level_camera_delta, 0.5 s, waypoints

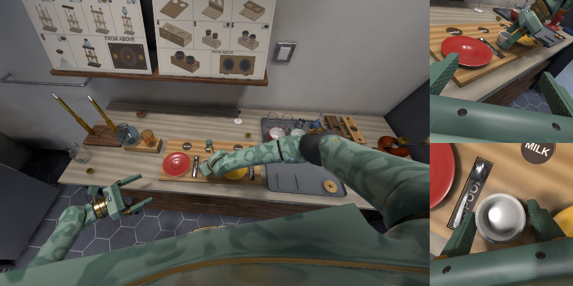R -34 682 345, -28 88 40, 82 0 57, 69. L -269 605 211, 81 19 56, 58 -12 -81, 110. Base. Camera 724, 0 82 57, 100 0 0

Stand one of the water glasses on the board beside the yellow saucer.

R504479496500501500500 L500500500 B500500500
